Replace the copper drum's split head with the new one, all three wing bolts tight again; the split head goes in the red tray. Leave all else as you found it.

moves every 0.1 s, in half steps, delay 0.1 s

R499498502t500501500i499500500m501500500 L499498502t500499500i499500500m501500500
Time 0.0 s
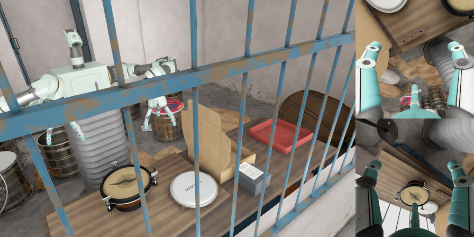C528 R368626461500600500578500562142t500418647i571541647m429541647e305586439 L468633497500600500422500438142t500582647i571459647m429459647e480580567

R507496495500492500500t500509500i492496500m508496500 L493500505500490500500t500491500i492505500m508505500
R522492484500478500500t500512500i490494500m510494500 L481504511500476500500t500488500i490506500m510506500
R535488475500466500500t500511500i491494500m509494500 L469508516500462500500t500489500i490506500m510506500
R542486470500458500500t500508499i491495499m509495499 L466510519500456500500t500492500i491505500m509505500
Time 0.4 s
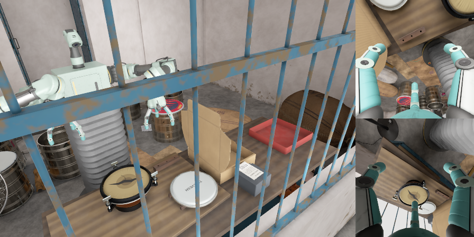C528 R371625459500600501572500570125t500429647i561535647m439535647e306585440 L466634498500600500429500430126t500571647i561465647m439465647e481581567

R544486466498454499500t500506500i491495500m509495500 L463510519500454500500t500494500i490506500m510506500
R545486465498454499500t500505500i491495500m509495500 L463510519500452500500t500495500i490506500m510506500
R544488466498454499500t500506500i490494500m510494500 L463510519500452500500t500495500i490505500m509505500
R544488466498454499500t500507500i490494500m510494500 L463510519500452500500t500493500i490506500m510506500
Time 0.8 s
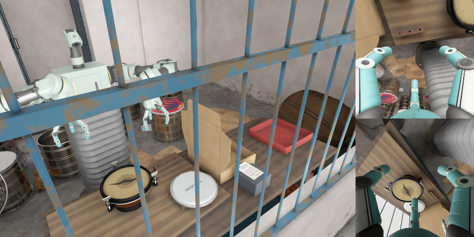C528 R379623452500600500551500586105t500436647i551530647m449530647e312580440 L460636501500600500451500413104t500564647i550471647m450471647e481584568

R544488466500454500500t500508500i490494500m510494500 L463510519500454500500t500492500i490506500m510506500
R545486465500454500500t500508500i491495500m509495500 L463510519500452500500t500492500i490506500m510506500
R545486465500454500500t500508500i496498500m504498500 L462510521500452500500t500492500i490506500m510506500
R544486466498454499500t500508500i497498500m503498500 L463510519500452500500t500492500i490506500m510506500
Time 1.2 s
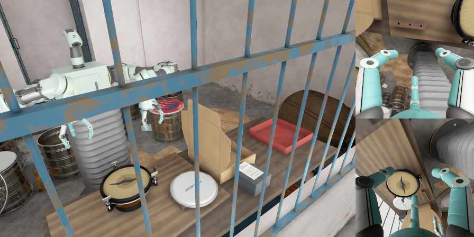C528 R387621446499600501526500597083t500446647i541524647m459524647e318576441 L454638504500600500477500403081t500554647i539478647m461477647e482588568

R544486466498454499500t500508500 L463510519500454500500t500491500i489506500m511506500
R542486465499454497500t500503500i492495499m508495499 L463512519500454500500t500490500i489506500m511506500
R543486464498454499500t500516497i475486493m525486493 L463510519500452500500t500488500i495503500m505503500
R545486465498454499500t500506499i493496499m507496499 L463510519500452500500t500488500i495503500m505503500
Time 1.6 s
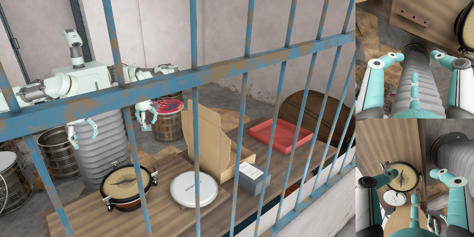C528 R394619440500600500499500600065t500454646i533519646m467519646e325573443 L448640508500600500504500400055t500543647i528484647m472484647e482592568

R544486466498454499500t500501500i506504501m494504501 L463510519500452500500t500487500e497532489
R544486466498454499500 L464512518500452500500t500495499i492505498m508504498e497536489
R544488466500454500500 L461512518499452502500t500483494i477513489m523513489
R544486466500454500500 L461510518499454502500t500495498i495503498m506503498
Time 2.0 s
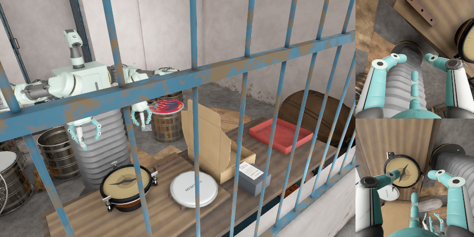C528 R402618433500600500472500596071t500456646i537522647m463522647e333569445 L442643510500600500532500405034t500530646i519489645m480489645e481597567

R544486466500456500500t500499500 L463510519500454500500t500484495i486508493m514508493
R540488469498458499500i501500500m499500500 L464510518500454500500t500505503i513493505m487493505
R530490477498468499500 L470506514500464500500
R515494488498480499500 L482502509500478500500
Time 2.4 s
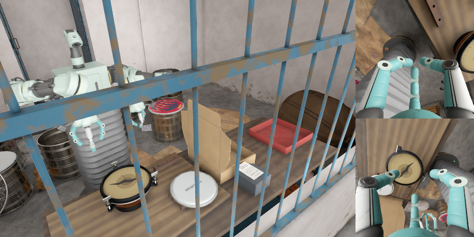C528 R410616427500600500448500586073t500455646i539522647m461522647e342567449 L436645513500600500557500418034t500527646i521488645m479488645e481601565

R505496496 Li506496502
hold
hold
hold
hold
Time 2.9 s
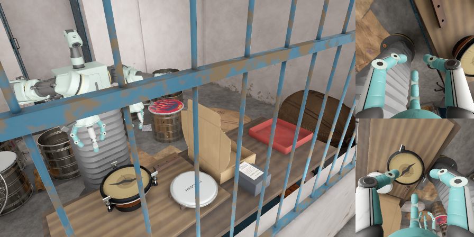C528 R410616427500600500447500584074t500455646i539522647m461522647e344567450 L435645514500600500559500419041t500529647i524486646m475486646e480602565

hold
R495496504 L496496503
hold
R495496504
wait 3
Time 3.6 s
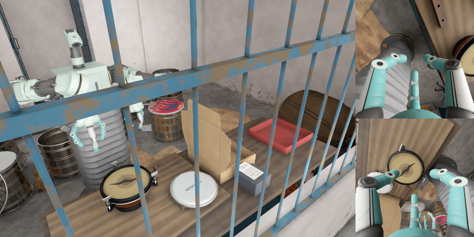C528 R410615427500600500447500585074t500455646i539522647m461522647e343567450 L435644514500600500559500419041t500529647i524486646m475486646e480602564

B502496499
B508487497
B515474495
B522462492
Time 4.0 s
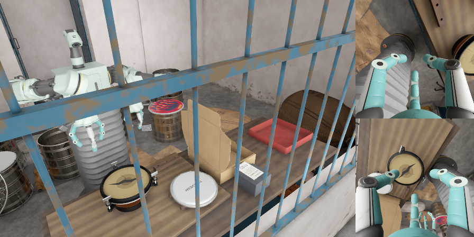C528 R408615423499600499447501585074t500455646i539522647m461522647e341567444 L434644510500600499558500419041t500529647i524486646m475486646e478602558

B527453490
B531447488
B532445488
B530448489
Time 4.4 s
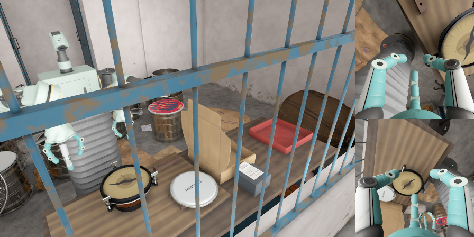C528 R391616393500600500450500587074t500455646i539522647m461522647e327567422 L420645479500600500555500417041t500529647i524486646m475486646e469602531

B526455491
B520465493
B513477495
hold
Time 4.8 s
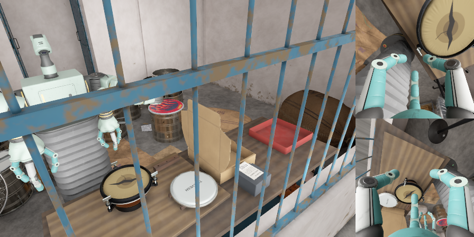C528 R382616379500600500452500588074t500455646i539522647m461522647e317566406 L413645464500600500554500416041t500529647i524486646m475486646e462602513

hold
hold
hold
hold
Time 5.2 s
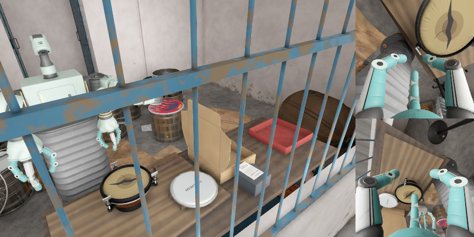C528 R383615381499600499452500588074t500455646i539522647m461522647e317567406 L414644466500600500554500416041t500529647i524486646m475486646e461602513

hold
hold
hold
hold
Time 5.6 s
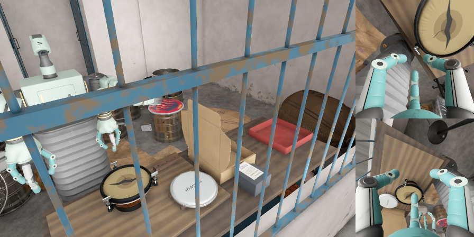C528 R382616379500600500452500588074t500455646i539522647m461522647e317567406 L413645464500600500554500416041t500529647i524486646m475486646e461602512

hold
hold
hold
hold
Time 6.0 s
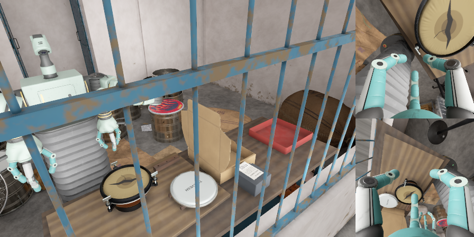C528 R383615380500600500452500588074t500455646i539522647m461522647e317567406 L413644465500600500554500416041t500529647i524486646m475486646e461602513

L497516501
L495534502
L494558504500502500500
L495570502
